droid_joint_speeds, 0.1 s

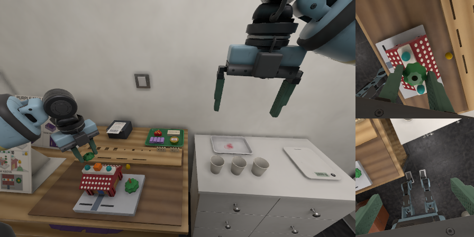R joints 127 18 -72 85 -69 115 -105, 426 -72 442, 0 0 -100, 0 -100 0, 110. L joints 96 76 -74 114 91 -98 101, 397 410 208, 0 0 -100, 90 -43 0, 36. Torso joints 487. Base. Camera 140 19 581, 82 18 -54, 21 -98 0

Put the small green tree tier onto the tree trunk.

[0.00, 0.01, 0.00, 0.01, 0.00, 0.00, 0.01, 0.00, 0.01, -0.50, 0.05, 0.23, -0.02, -0.11, 0.49, 0.73, 0.000, 0.000, 0.000, 0.00]
